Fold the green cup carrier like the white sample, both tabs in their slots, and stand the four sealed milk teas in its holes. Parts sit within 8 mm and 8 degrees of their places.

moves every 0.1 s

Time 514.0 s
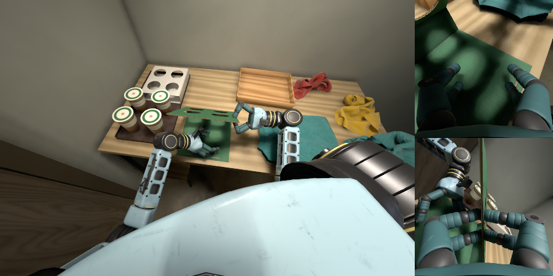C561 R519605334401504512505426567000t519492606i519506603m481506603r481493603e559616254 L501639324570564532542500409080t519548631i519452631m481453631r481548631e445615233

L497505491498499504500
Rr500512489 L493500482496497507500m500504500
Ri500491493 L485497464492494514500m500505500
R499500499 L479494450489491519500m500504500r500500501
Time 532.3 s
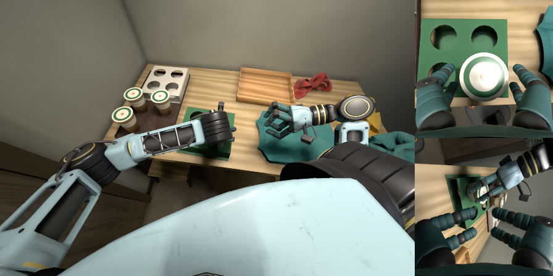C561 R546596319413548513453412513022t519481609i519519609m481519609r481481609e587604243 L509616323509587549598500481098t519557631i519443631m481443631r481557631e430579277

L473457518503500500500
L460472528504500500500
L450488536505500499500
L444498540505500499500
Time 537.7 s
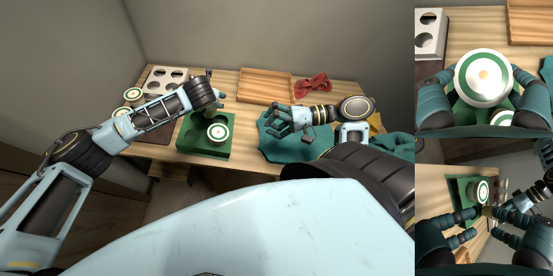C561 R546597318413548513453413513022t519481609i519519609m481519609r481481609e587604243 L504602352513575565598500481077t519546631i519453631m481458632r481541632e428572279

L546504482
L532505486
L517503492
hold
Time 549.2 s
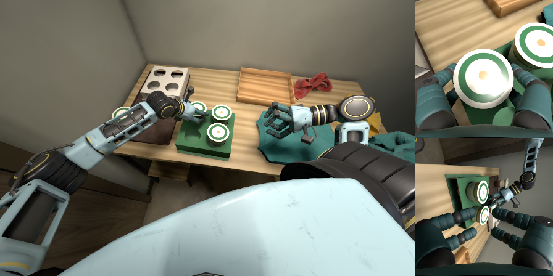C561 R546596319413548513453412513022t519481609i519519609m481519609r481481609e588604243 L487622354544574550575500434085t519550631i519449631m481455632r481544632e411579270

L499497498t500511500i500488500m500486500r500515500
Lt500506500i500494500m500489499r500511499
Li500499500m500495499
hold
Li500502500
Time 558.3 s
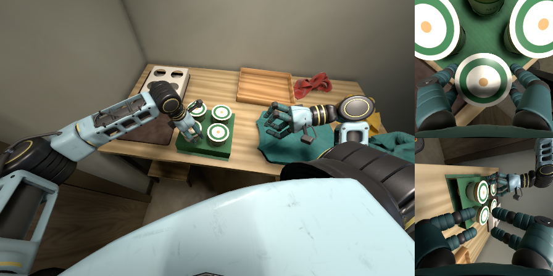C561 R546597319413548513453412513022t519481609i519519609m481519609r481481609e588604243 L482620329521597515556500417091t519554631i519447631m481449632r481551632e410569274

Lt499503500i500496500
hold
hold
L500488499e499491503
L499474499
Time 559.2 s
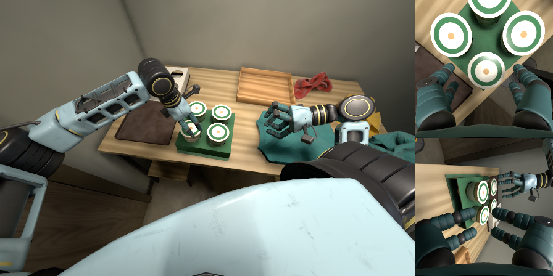C561 R546596319413548513453412513022t519481609i519519609m481519609r481481609e588604243 L479603330521597515556501417099t518557631i519443631m481443631r481557632e408561275

L460458519
L453470523
L452483523
L459492520
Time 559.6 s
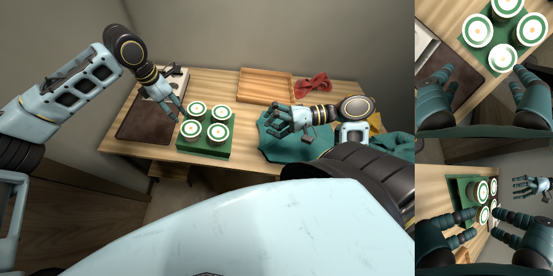C561 R546596319413548513453412513022t519481609i519519609m481519609r481481609e588604243 L465592337521597515556500417099t518557631i519443631m481443631r481557632e404556274

L473497512
hold
hold
L499500499
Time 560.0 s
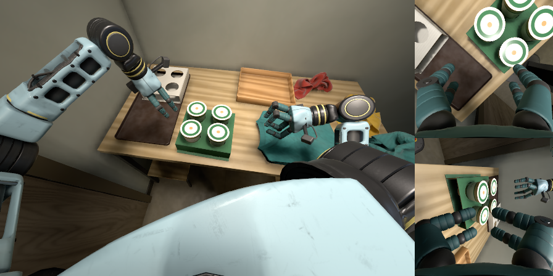C561 R546596319413548513453412513022t519481609i519519609m481519609r481481609e588604243 L459591341521597515556500417099t518557631i519443631m481443631r481557632e403555273

hold
hold
hold
hold
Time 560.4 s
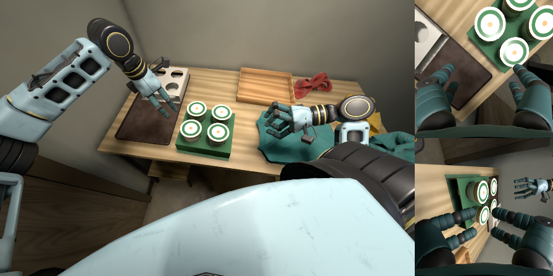C561 R546596319413548513453412513022t519481609i519519609m481519609r481481609e588604243 L459591341521597515556500417099t518557631i519443631m481443631r481557632e403555273

hold
hold
hold
hold
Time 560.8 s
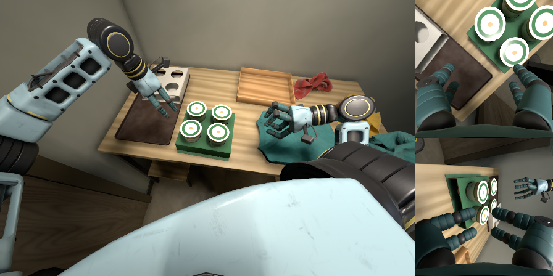C561 R546596319413548513453412513022t519481609i519519609m481519609r481481609e588604243 L459591341521597515556500417099t518557631i519443631m481443631r481557632e403555273

done
